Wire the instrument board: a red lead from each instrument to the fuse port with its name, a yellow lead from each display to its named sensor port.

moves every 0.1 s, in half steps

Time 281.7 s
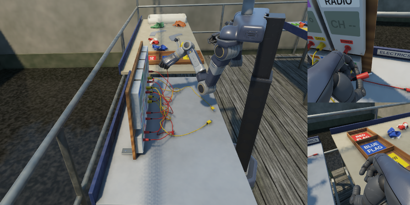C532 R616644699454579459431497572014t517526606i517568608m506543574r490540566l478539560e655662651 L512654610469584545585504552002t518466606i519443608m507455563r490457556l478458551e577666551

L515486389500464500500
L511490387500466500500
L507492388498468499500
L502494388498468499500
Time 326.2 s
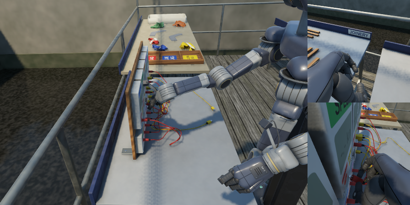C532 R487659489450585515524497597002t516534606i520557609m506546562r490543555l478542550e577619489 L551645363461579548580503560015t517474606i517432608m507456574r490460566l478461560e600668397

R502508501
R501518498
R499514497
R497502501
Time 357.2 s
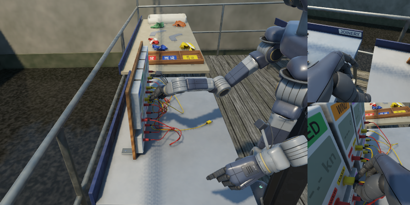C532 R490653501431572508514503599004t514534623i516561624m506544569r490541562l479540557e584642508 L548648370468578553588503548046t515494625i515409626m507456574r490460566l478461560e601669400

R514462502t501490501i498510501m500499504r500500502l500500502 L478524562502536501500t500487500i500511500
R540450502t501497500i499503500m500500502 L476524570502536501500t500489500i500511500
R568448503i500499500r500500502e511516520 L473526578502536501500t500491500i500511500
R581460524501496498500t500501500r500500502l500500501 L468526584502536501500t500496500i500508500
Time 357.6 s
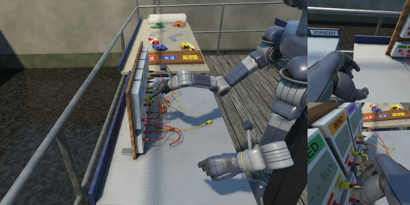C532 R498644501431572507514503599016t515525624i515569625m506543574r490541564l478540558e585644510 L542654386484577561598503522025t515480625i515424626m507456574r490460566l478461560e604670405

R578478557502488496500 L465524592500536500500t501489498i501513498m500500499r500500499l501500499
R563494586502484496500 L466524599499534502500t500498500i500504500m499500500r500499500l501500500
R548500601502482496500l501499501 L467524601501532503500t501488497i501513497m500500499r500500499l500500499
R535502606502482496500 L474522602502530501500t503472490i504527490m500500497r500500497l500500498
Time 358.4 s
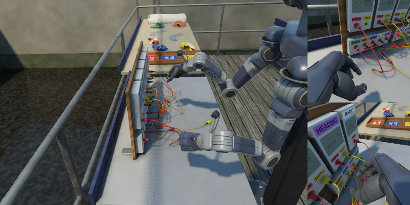C532 R515642540434575493491501600015t515526624i515568625m506543574r490541566l479539560e606659533 L532665429515576563596503473014t515473624i515433626m506456574r490460566l478461560e608671410

R523502608503486499500 L505516605502524501500
R533502606503486499500 L510516604502524501500
R539500602503488499500 L514516604500526500500
R547500598503488499500e538504529 L519518602500526500500
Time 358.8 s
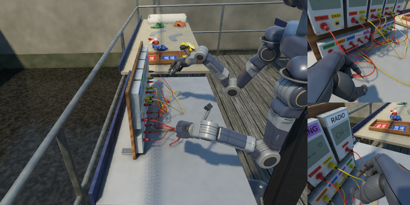C532 R521643564436576488480500598015t515526624i515568625m506543574r490541566l479539560e614661539 L534668453527576559589503454016t515475624i515432626m506456574r490460566l478461560e609671411

R553502595503488499500 L527520601503526499500
R564502588503488499500 L534524597503526499500
R573502579503486497500 L540526593502528501500
R581500570503486497500 L547528590502528501500
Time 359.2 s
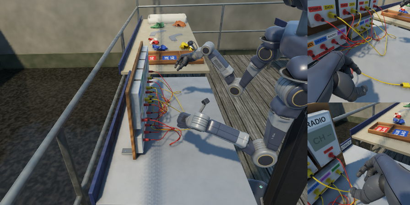C532 R535644583438577483471498596015t515526624i515568625m506543574r490541566l479539560e623663543 L541674474540575553578503437016t515475624i515432626m506456575r490460566l478461560e608671412

R590500558503486499500 L555530585502528501500
R597502548501486498500 L559532580503528499500
R601502539502488496500 L563536577501528498500
R594502529503488497500 L561540572500526500500
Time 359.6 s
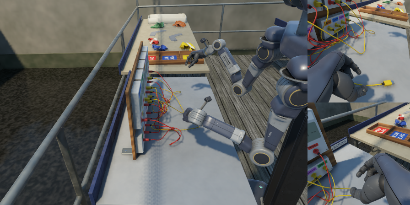C532 R555644595442578478461497592015t515526624i515568625m506543574r490541566l479539560e631664544 L554681492551574543562503422016t515475624i515432626m506456575r490460566l478461560e607671413

R580500521503488499500 L556544563502520501500
R555500513 L546542546502514501500
R524498504 L535540526
L521528511
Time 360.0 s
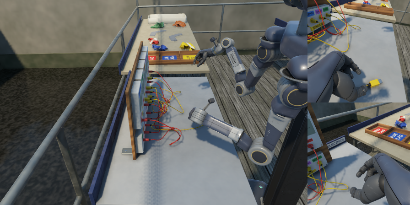C532 R568645598443578475456497590015t515526624i515568625m506543574r490541566l479539560e635665544 L565691503555575537552503415016t515475624i515432626m506456575r490460566l478461560e608671414

L508512501
hold
hold
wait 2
R502498496
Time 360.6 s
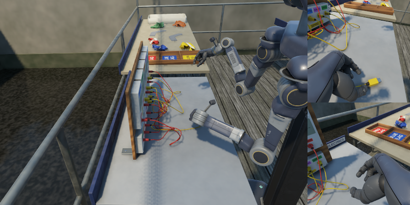C532 R567644598443579475457497590015t515526624i515568625m506543574r490541566l479539560e635665544 L565692504555575537553504415016t515475624i515432626m506456575r490460566l478461560e609671414

R501498494 L502498496
hold
hold
hold
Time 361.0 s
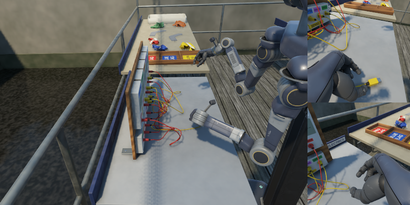C532 R567644598443579475457497590015t515526624i515568625m506543574r490541566l479539560e635665544 L565692503555575538553504415016t515475624i515432626m506456575r490460566l478461560e609671414

L519510512
L537522527
L537532527
R503498497 L525536517500498500500
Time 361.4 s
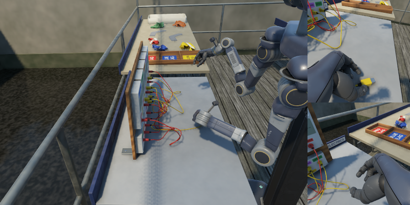C532 R567644598443579475457497590015t515526624i515568625m506543574r490541566l479539560e635665544 L571698508555575537553503415016t515475624i515432626m506456575r490460566l478461560e611671413

L514534508
L508526501
L504512500
hold
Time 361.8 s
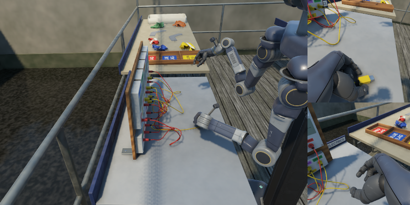C532 R567644597443579476457497590015t515526624i515568625m506543574r490541566l479539560e635665544 L572702509555574538554503416016t517475624i515432626m506456575r490460566l478461560e612671413

Lt497501500
hold
Lt497497500i500505499
Li500506500
R501498498 Lt498496500
L503506499t497496500i500505500
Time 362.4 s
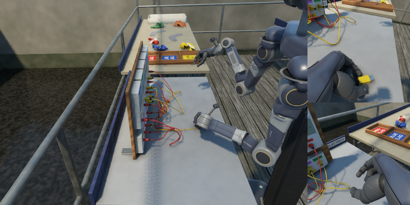C532 R567644597443579475457497590015t515526624i515568625m506543574r490541566l479539560e635665544 L573702509555574538554503416013t517474624i515436626m506456574r490460566l478461560e612671413

Lt498495500i501506500
Li501506500
Lt497494500i500507500
Lt497494500i500507500
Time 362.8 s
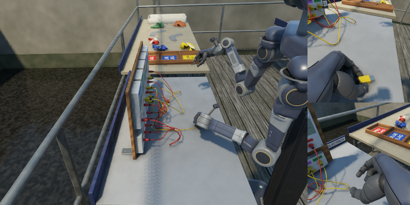C532 R567644597443579475457497590015t515526624i515568625m506543574r490541566l479539560e635665544 L572702509555574538554504416008t518471625i516441626m506456574r490460566l478461560e612671413

Lt497495499i500507498
Lt499485495i503515494m500500497r500500498l501499498
Lt500476490i505524488r500500497
Lt500472489i505525488m500500497r500500497l501500497
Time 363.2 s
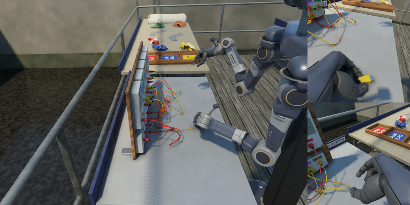C532 R567644597443579475457497590015t515526624i515568625m506543574r490541566l479539560e635665544 L572702509555574538554504416005t518470625i516444626m506456572r490460564l479460558e612671413

L503500497m500500497r500500497l501500497
L503480497t500474490m500500497r500500497
L498456499500498500500m500500497r500500497l500500498
L476436501500486500500t499481494i503518493m500500497r500500497l500500498
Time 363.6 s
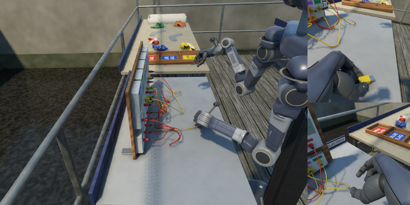C532 R567645598443579475457497590015t515526624i515568625m506543574r490541566l479539560e635665544 L572697510555574538554503416005t518469624i516444626m506456569r490460561l479460555e612671413

L455430504500474500500t499488497i502511496m500500497l500500498
L443438506500466500500m500500497r500499497l500499498
L438448508500464500500m500500497l500499498
L438456508502462501500t500487496m500500497
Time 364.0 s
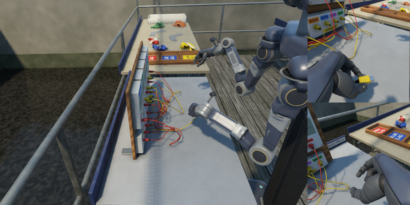C532 R567644598443579475457497590015t515526624i515568625m506543574r490541566l479539560e635665544 L560684512545574550572503431006t517470625i516443626m506456565r490459558l479460552e608671415

L440460509502462501500
L442464508500462500500m500499498r500499499l500499499
L445466507500462500500
L450466505500462500500
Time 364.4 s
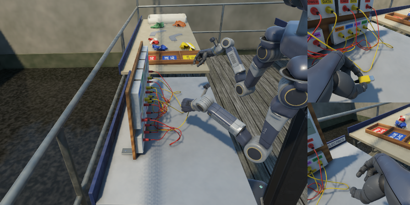C532 R567644598443579475457497590015t515526624i515568625m506543574r490541566l479539560e635665544 L546676514529574560589503454006t517470625i516443626m506455562r490459556l478459551e604670418

L455468503500462500500r499498499
L460470502499462502500
L465472500499462502500
L470474498500462500500
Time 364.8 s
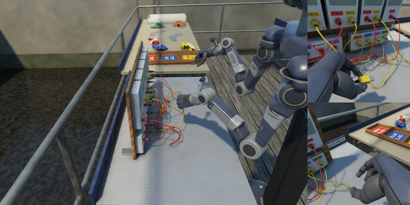C532 R567644598443579475457497590015t515526624i515568625m506543574r490541566l479539560e635665544 L536670515510575566598503481006t517469625i516443626m506455562r490457556l478458551e601669421

L473476497500462500500
L476476496502462501500
L477478492500462500500
L481478490500462500500
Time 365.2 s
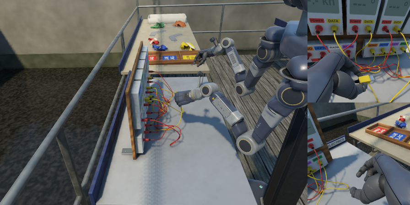C532 R567644598443579475457497590015t515526624i515568625m506543574r490541566l479539560e635665544 L530665515491574566600503509006t517469624i516443626m506455562r490457556l478458551e599668426

L482480486500462500500
L484480480500462500500
L487480475500462500500
L489480469500462500500
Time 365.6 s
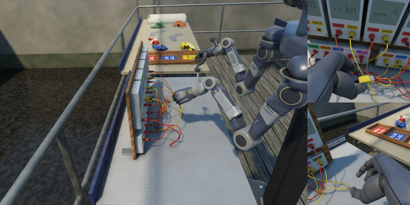C532 R567644598443579475457497590015t515526624i515568625m506543574r490541566l479539560e635665544 L525661511473574561593503537006t517469624i516443626m506455562r490457556l478458551e597666431

L492482468500462500500
L493482465500462500500
L494482463500462500500t501488496
L494482458498464499500
